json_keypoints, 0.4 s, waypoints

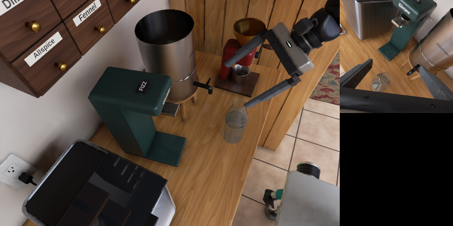R 539 -127 287, 63 37 -68, 67 -71 23, 128. Camera 467 317 759, 35 -47 -81, -88 -46 -12
{"arm": {"points": [462.9, -172.0, 369.1, 489.4, -74.7, 270.5, 587.9, -179.9, 304.3]}}

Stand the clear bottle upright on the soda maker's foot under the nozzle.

{"arm": {"points": [417.8, -200.6, 298.0, 450.8, -87.6, 220.5, 538.1, -207.0, 224.8]}}
